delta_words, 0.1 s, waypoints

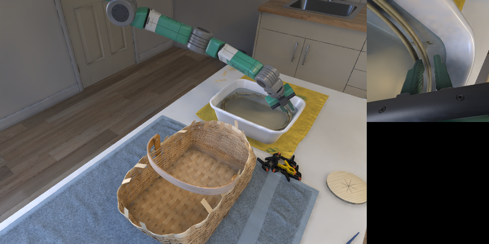R 471 699 970, 61 79 8, 78 -62 10, 20. Base. Camera 778, 0 62 78, 100 0 0

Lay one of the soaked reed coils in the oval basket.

R right 3 down 4 cw 1 B500500500
